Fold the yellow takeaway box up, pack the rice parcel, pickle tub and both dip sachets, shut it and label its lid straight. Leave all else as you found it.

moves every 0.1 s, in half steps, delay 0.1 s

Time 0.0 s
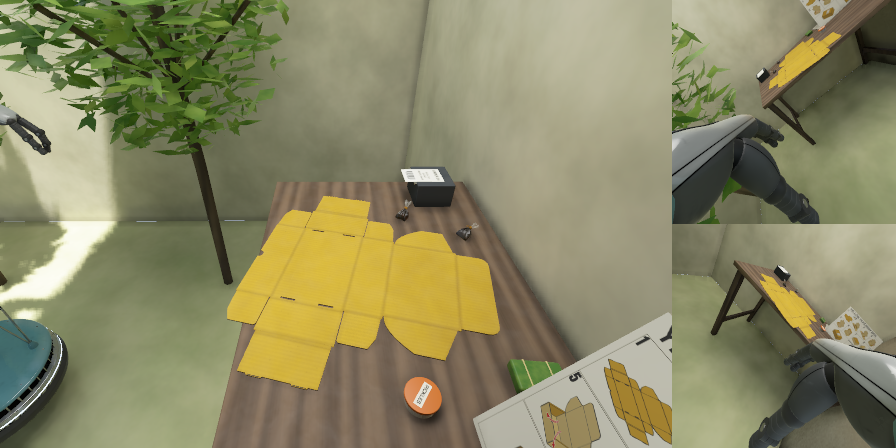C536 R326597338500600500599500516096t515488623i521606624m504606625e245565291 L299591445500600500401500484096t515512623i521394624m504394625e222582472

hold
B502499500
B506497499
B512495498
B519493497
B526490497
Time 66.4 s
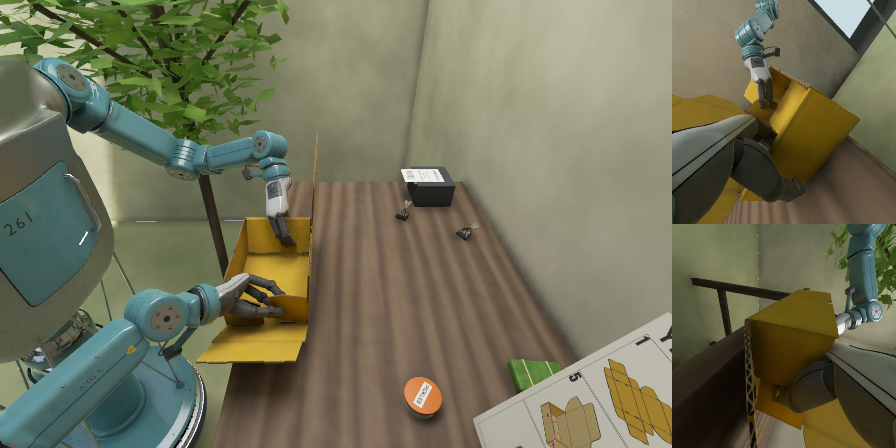C536 R472630355582557503497499600000t513541624i523553626m503552626e395602271 L471630412532595494496508600045t515480625i521422626m504420625e395605461

Ri497484492 L500510504507498497500t500498500m500505500
L500508504506498498500t500496500i500501500m500505500
Ri498482492 L500508506506498500500m499500500
Ri502479491 L500506506508498499500t500496499i500505499m500501499
L499504509t501488497i500510498m500504498
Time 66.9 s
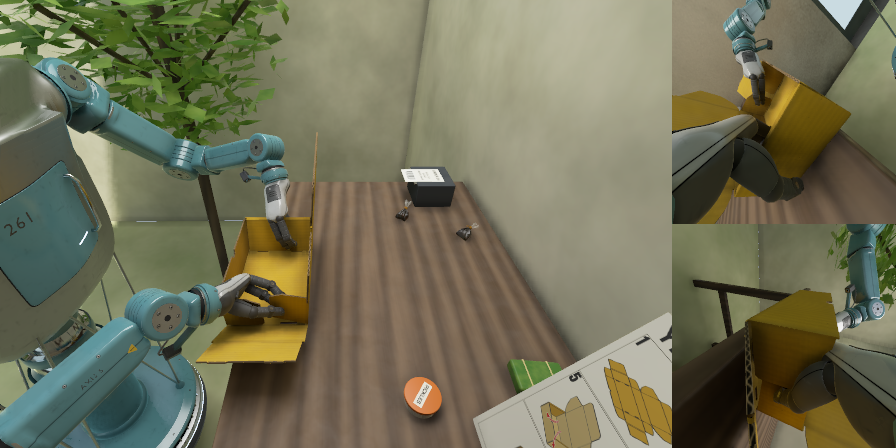C536 R472630355582558503497499600000t512541623i518554626m503553626e395602271 L471632414534594501494501600039t515477624i521422626m504423625e394605462

L499502509501500497500t501486497i500512498m500506499
Ri498483493 L501502508t502481494i500515497m500507498
Ri498486494 L500500506501500497500t501487496m500505499
Ri499484493 L500500506t501486495i499516497m500506499
Ri501481491 L503500507501498497500
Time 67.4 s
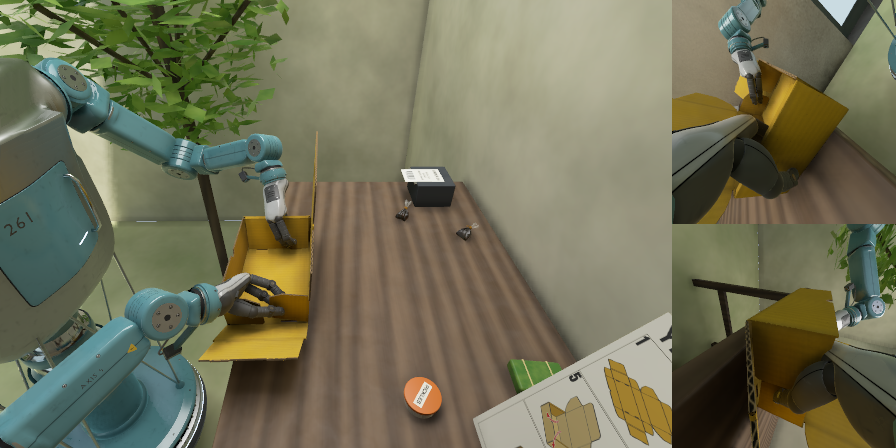C536 R472630356582557503497499600000t512541624i522553626m503553626e395602271 L471632415536593502495500600023t516465621i521427625m504428624e392605463

Ri498485493 L504500509t501482493i499520495m500510498
Ri497488495 L502500510m501510498
Ri498487494 L501500508501500497500t502481493i499520495m501510498
hold
L503500503t502482493i499518495m500509498
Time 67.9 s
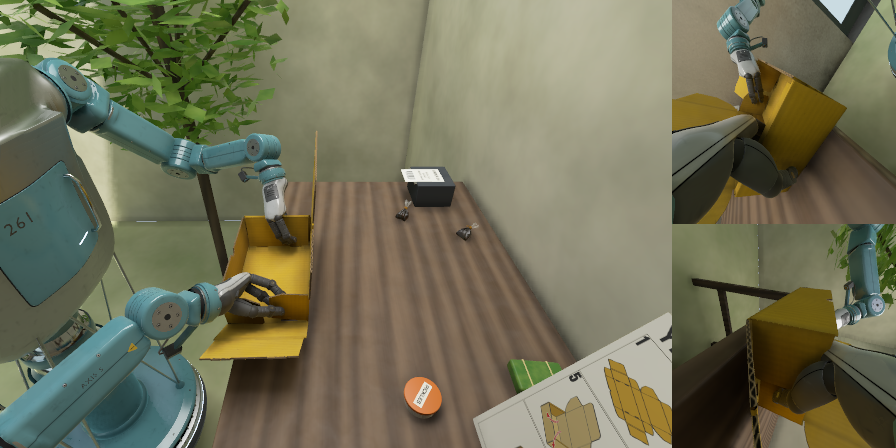C536 R472630356582557503497499600000t512540624i523552626m503553626e395602271 L471632416537593502495500600013t516462621i521434624m505434624e391605464

Lt502482493m500508498
hold
Lt502483493i500512496m500506499
L499500498500500494500t502483493i500512496m500506498
L499500498500500489500
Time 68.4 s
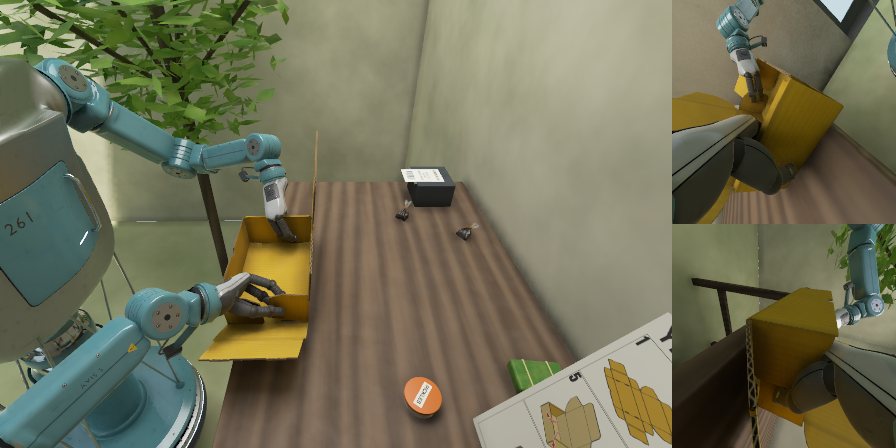C536 R472630356582557503497499600000t513540624i523553626m503552626e395602271 L471632417539592502494500600005t516458621i521440623m504439624e391606464

Lt502482492i500513496m500507498
Lt502481492
Lm500508498
Lt502480491i499514495m500508497
hold
Lm500509496
L500500500
hold
L500502500499500498500t502482493i499513496
L500504500500500489500t501486495i499510497m501507497
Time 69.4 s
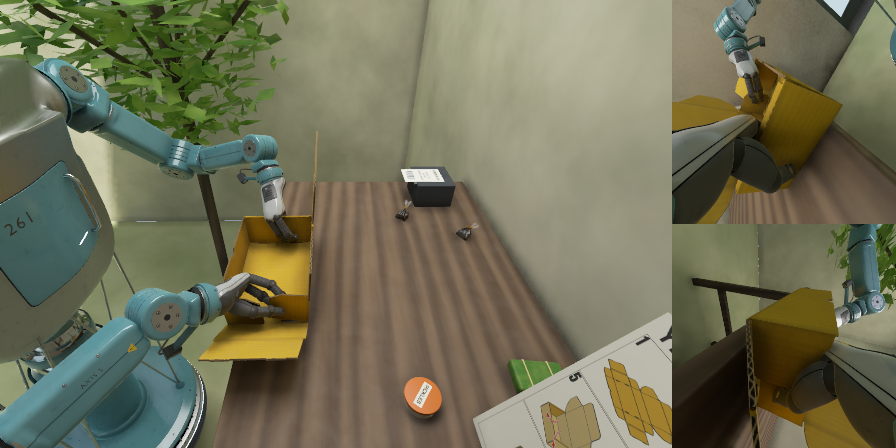C536 R472630356582557503497499600000t513540624i523552626m503552626e395602271 L471632417542591502495500600004t516458622i521440624m504439624e389606465

L499508498501500482500t501489496i499508497m501506497
L498510501502500478500t501490497i500507498
L498514501502500478500t501491497i500506498m500505498
L498516501504498477500t501492497i500505499e462518496
L500518500502498480500t501492497i500504499m500504498e463518494
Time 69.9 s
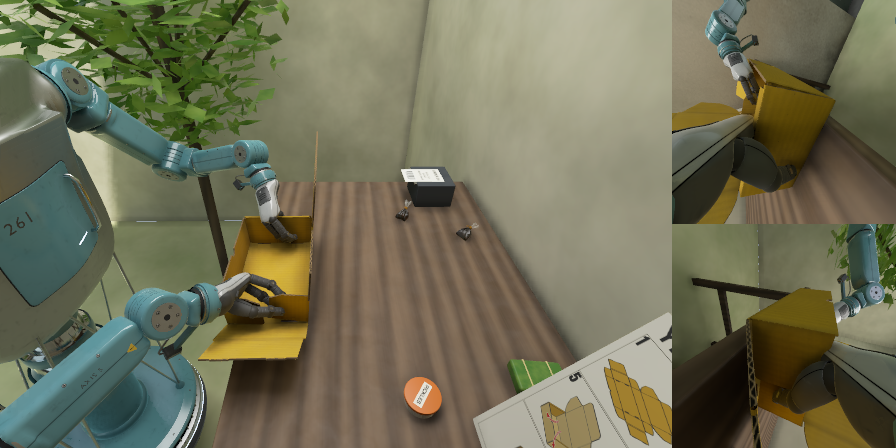C536 R472630355582557503498499600000t513540624i523552626m503552626e395602271 L471633416557582503494500600005t515460623i521440624m504439624e381610466

L501518502501500487500
L501518502501502493500t501492497i500506498m500503499
hold
hold
R501508497499498507500t501513495i498493497m501496498 L501516502501502502500t500496499i499503499m500501499
